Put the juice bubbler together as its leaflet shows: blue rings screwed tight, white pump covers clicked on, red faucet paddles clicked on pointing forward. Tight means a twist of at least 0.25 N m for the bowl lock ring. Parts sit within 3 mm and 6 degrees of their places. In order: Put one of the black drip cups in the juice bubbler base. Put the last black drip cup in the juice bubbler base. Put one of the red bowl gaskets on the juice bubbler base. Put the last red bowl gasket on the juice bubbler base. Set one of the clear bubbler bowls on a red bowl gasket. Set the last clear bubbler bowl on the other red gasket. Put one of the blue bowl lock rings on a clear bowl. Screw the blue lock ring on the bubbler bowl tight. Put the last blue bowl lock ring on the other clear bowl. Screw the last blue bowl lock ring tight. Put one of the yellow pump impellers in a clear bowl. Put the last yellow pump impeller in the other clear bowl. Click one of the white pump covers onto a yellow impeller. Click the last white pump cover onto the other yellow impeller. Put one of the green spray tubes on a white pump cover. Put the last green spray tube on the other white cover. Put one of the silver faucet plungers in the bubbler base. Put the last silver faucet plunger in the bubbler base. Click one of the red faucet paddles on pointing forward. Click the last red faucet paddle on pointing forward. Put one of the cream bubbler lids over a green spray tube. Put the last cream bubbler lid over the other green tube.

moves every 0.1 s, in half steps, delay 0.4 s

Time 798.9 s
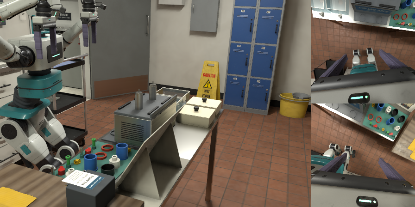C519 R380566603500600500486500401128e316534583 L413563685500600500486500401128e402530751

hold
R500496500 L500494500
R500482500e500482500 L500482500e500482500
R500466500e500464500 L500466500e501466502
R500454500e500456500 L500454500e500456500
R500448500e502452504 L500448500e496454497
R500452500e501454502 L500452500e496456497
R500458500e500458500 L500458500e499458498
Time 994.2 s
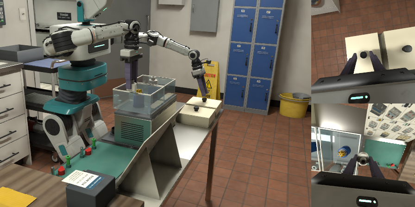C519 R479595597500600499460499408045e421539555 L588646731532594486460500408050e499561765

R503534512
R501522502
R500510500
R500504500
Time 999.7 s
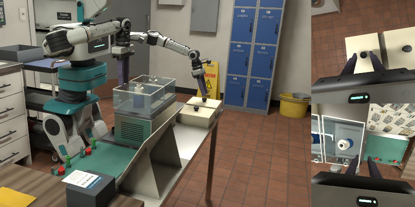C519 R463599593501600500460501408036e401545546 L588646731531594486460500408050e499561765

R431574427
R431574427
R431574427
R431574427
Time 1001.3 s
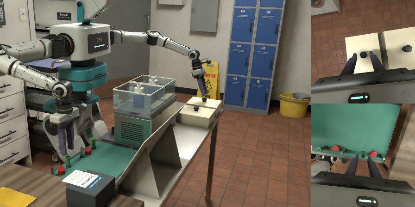C519 R413654540501600500461500408036e345558553 L588646731531594486460500408050e499561765

R500526500501500502500
R500548500
R502548499
R502538499
R500522500
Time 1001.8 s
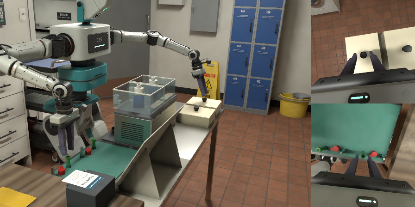C519 R413657540500600500460500408036e346559552 L588646731532594486460500408050e499561765

R500510500
hold
R500500500
R500500500500500500464
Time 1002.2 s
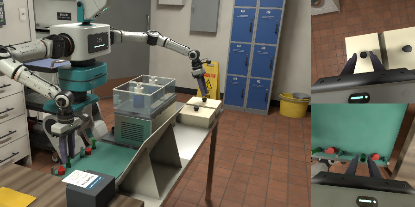C519 R413665540500600500460500408036e350559550 L588646731531594486460500408050e499561765

hold
hold
hold
hold
hold
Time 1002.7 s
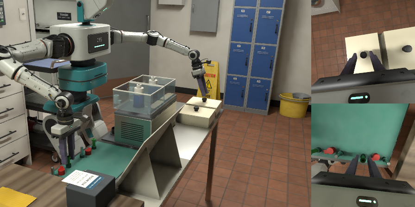C519 R413666540500600500460500408036e350559550 L588646731532594486460500408050e499561765

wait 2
R500472500
R501438502
R504408514
R508390527
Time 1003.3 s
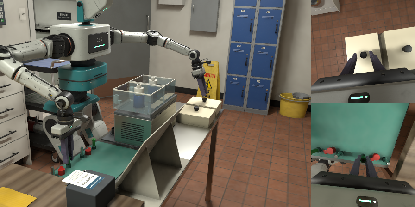C519 R413665540499600500460500408019e350559550 L588646731531594486460500408050e499561765

R516386546e480504513
R521392563e497508503
R526404580e516506491
R531414591
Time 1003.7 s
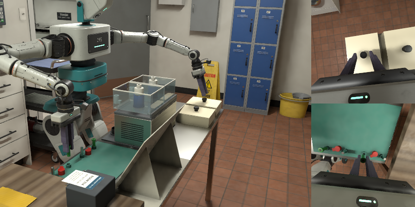C519 R415644544500600500460500408019e343558554 L588646731532594486460500408050e499561765

R535424600
R537434606
R538444612
R540448616
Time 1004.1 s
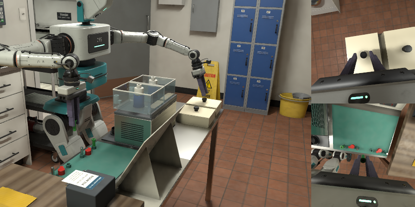C519 R421623562500600499460499408019e345559553 L588646731531594486460500408050e499561765

R542454617
R545456618e646456484
R549458616e655444504
R552458615e657442525
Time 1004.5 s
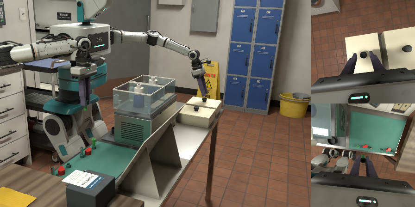C519 R428612583500600499460499408019e365555545 L588646731532594486460500408050e499561765

R559458614e652446543
R565458609e637446558
R573458603
R580460598
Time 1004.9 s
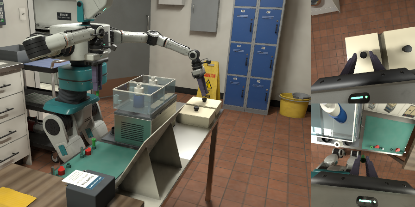C519 R439602608500600499461499408019e399544546 L588646731532594486460500408050e499561765

R589462590
R597462582
R606464572
R614468561
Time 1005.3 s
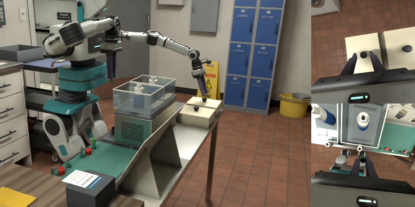C519 R454593630499600499461499408019e427533561 L588646731532594486460500408050e499561765

R619476553e550486585
R619486548
R607506540
R586528532
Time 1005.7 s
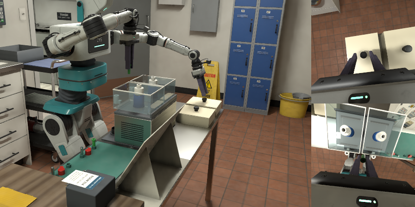C519 R480584647498600500461499408019e443529580 L588646731532594486460500408050e499561765

R553538521
R524540509
R510530502
R503514501
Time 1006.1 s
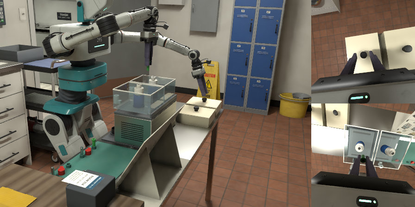C519 R500586655498600500461499408019e452530598 L588646731532594486460500408050e499561765

R500506500
hold
hold
hold
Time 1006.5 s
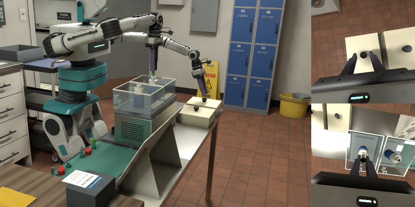C519 R502591656500600500461500408019e454534599 L588646731532594486460500408050e499561765

hold
R501502502
hold
R501504502
R500508500
R500510500
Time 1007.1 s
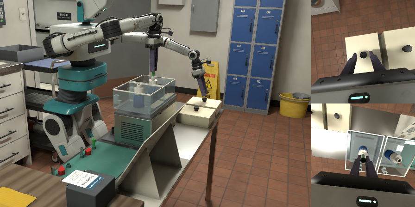C519 R502592656500600500460500408019e454534599 L588646731531594486460500408050e499561765

R500510500
R500510500
R500510500
R500508500
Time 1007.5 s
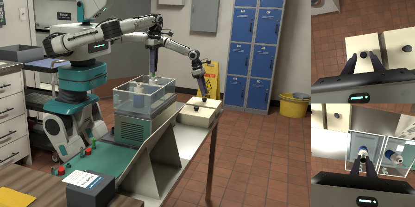C519 R502593656500600500460500408019e454535599 L588646731531594486460500408050e499561765

R500508500
R500510500
R500510500
R500508500
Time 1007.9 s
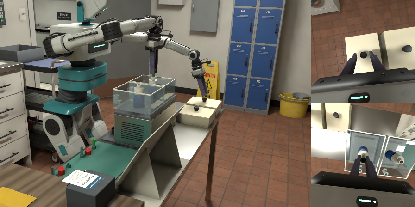C519 R502595656500600500460500408019e454536598 L588646731531594486460500408050e499561765

hold
hold
R500502500501500502515
R500502500501500502514
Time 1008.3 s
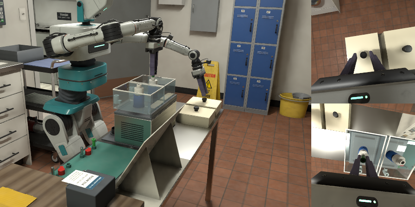C519 R502597656500600500460500408019e454537598 L588646731532594486460500408050e499561765

R500502500500500500500
hold
hold
hold
hold
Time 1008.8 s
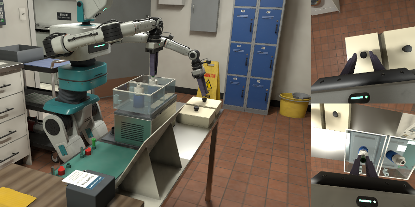C519 R502597656499600501460500408030e454537598 L588646731532594486460500408050e499561765

hold
R500476500
R498452501e492470508
R485450500
R467462495500500500503
R438482488
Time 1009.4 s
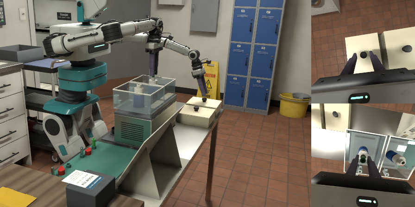C519 R502595656499600500460500408033e454536598 L588646731531594486460500408050e499561765

R408504484
R392522477
R389532470e463502431
R392538462
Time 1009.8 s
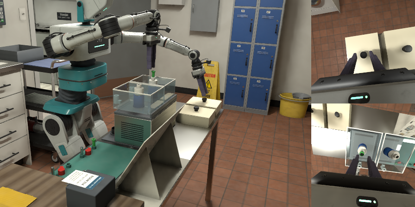C519 R492587654500600501460500408036e451531594 L588646731531594486460500408050e499561765

R395542454
R403546442
R411548432499500503500
R423550423
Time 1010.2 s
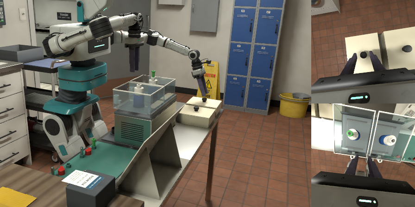C519 R471593648501600500460501408036e443531578 L588646731531594486460500408050e499561765

R432552414
R443554405
R452554401e383542433
R462556399
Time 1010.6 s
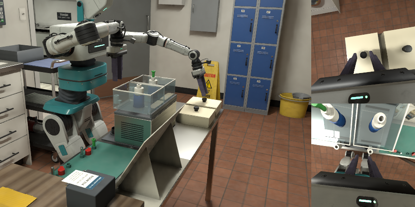C519 R450605631501600500460501408036e429537561 L588646731531594486460500408050e499561765

R468558401
R471566404
R473576409
R477586418
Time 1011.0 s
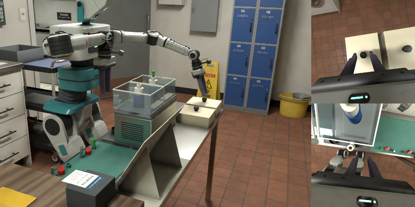C519 R441616612500600501460501408036e404548546 L588646731531594486460500408050e499561765

R480594430497500499500
R487596449
R490592467
R495568483
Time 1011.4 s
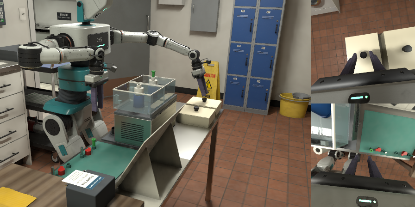C519 R435632592499600501460501408036e379557543 L588646731532594486460500408050e499561765

R499542492
R501522497
R500512500
hold
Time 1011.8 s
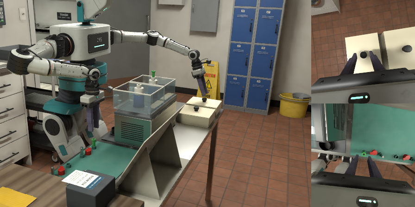C519 R432651584499600500460500408036e373562544 L588646731531594486460500408050e499561765

hold
hold
R501524502e514498498
R503548501e521508497
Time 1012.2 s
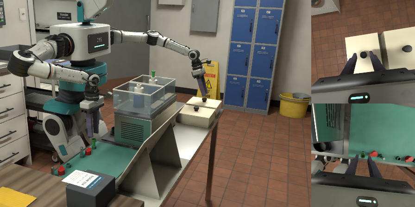C519 R432654584500600500460500408036e374563544 L588646731532594486460500408050e499561765

R502548499e517514499
R498538501e511512500
R500522500
R502510499
R500504500
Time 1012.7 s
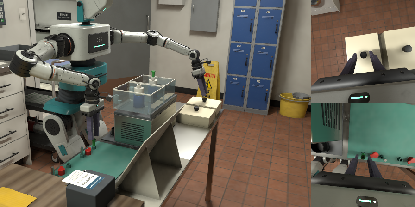C519 R433662584500600500460500408036e377565543 L588646731531594486460500408050e499561765

hold
hold
R500500500500500500464
hold
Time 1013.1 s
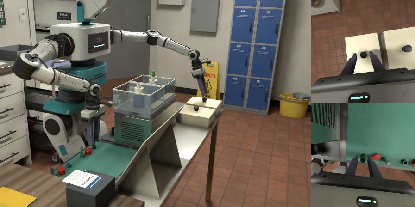C519 R433665584500600500460500408036e379566543 L588646731531594486460500408050e499561765

hold
hold
hold
hold
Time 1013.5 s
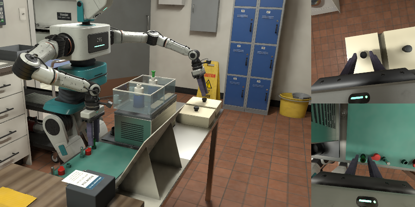C519 R433665584500600500460500408024e378566543 L588646731531594486460500408050e499561765

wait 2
R500470500
R500438500
R503408501
R506388504
R511376506
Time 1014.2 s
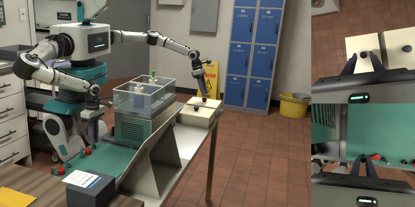C519 R433663584500600500460500408019e377565543 L588646731531594486460500408050e499561765

R517374510
R524376516e530466498
R531378521e549458496
R542382527
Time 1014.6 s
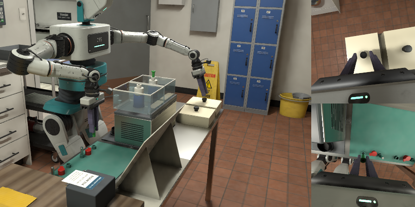C519 R434639585501600500460500408019e372559544 L588646731532594486460500408050e499561765

R554388533
R568398540
R580410548
R591426554e609444535
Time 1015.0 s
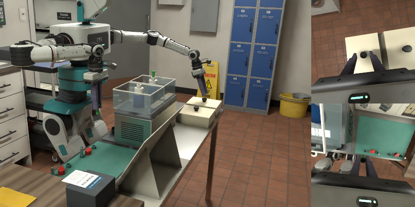C519 R440616588501600500460500408019e382551543 L588646731532594486460500408050e499561765

R600438559
R603450562
R601462561
R589484553
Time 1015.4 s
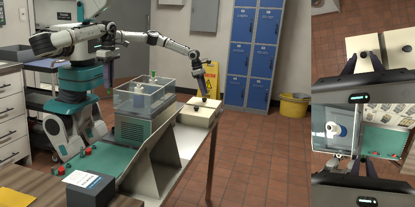C519 R458593599499600500460499408019e405540548 L588646731532594486460500408050e499561765

R570508541
R542530525
R518538512
R505528502e498506496
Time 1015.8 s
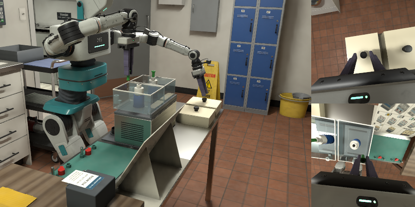C519 R479585612499600500460499408019e426533561 L588646731532594486460500408050e499561765

R502512499
hold
R500502500
hold
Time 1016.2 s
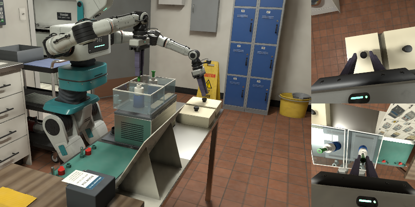C519 R484591616500600500460500408019e431535564 L588646731532594486460500408050e499561765

hold
hold
hold
R500502500
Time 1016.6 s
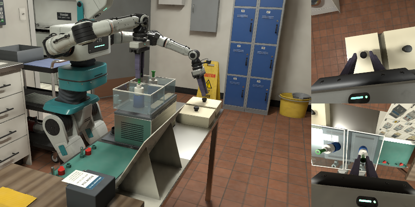C519 R484591615500600500460500408019e431535564 L588646731531594486460500408050e499561765

R500504500
R500508500
R500510500
R499510498
R499510498
R500512500
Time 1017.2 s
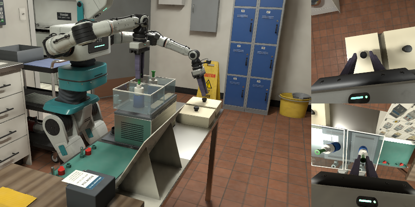C519 R484592615500600500460500408019e431535564 L588646731532594486460500408050e499561765

R500510500
R500510500
R500510500
R500510500
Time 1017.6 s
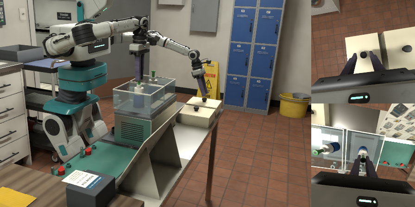C519 R484595615500600500460500408019e431536563 L588646731531594486460500408050e499561765

R500506500
hold
R500502500
hold
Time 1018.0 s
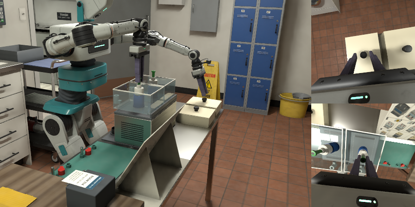C519 R484597615500600500460500408019e431537563 L588646731531594486460500408050e499561765

hold
R500502500500500500514
hold
hold
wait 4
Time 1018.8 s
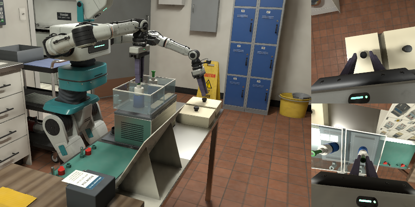C519 R484597615500600500460500408033e431537563 L588646731532594486460500408050e499561765

hold
R500472500
R497448499
R489444490
R477458473500500500495
R457488447
R439518426e426518445
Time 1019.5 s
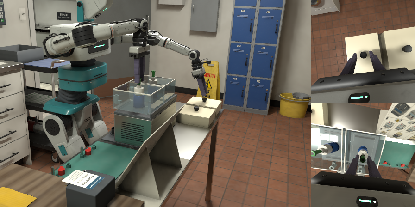C519 R484593615500600500460500408033e431535564 L588646731531594486460500408050e499561765

R431542417e411530441
R428556416e404540446
R428562416e399544454
R430562415
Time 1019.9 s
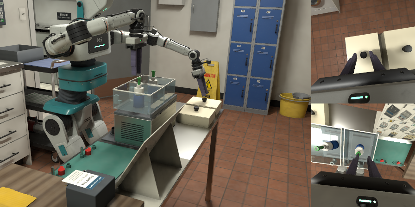C519 R475588604501600500460500408032e420536556 L588646731531594486460500408050e499561765

R430562415
R431562417
R431562417
R429562418
